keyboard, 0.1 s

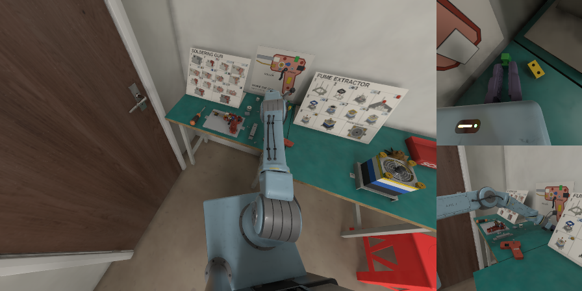R 476 661 827, 78 50 38, 44 1 -90, 11. Head -9 55. Camera 688, 0 82 57, 100 0 0

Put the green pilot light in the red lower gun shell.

> a18 r1 s11 e3 x2
